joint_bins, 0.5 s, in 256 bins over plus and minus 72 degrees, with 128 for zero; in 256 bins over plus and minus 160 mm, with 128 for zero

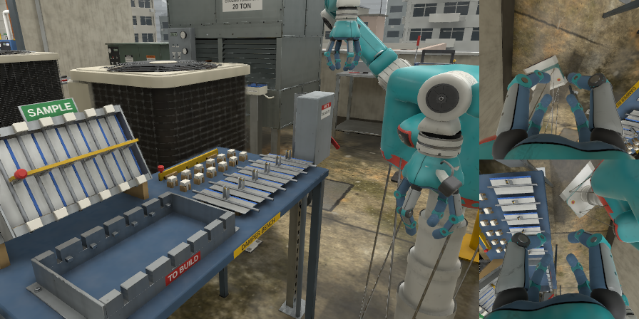R joints 134 74 -81 119 -40 97 166, 266 -196 398, 1 0 -100, 0 100 0, 40, tips 0 -27 123, 26 0 123, 0 26 123, -26 0 123. L joints 86 94 -76 127 -75 84 72, 346 355 189, 1 0 -100, 93 36 1, 39, tips 0 26 123, 26 0 123, 0 -26 123, -26 0 123. Torso joints 441. Base. Camera 714 814 488, -13 -93 -34, -99 14 -1

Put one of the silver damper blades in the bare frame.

129 130 129 130 129 128 129 81 128 128 128 128 128 128 128 128 128 128 128 128 129 129 129 131 128 128 130 80 128 128 128 128 128 128 128 128 128 128 128 128 128 208 129 132
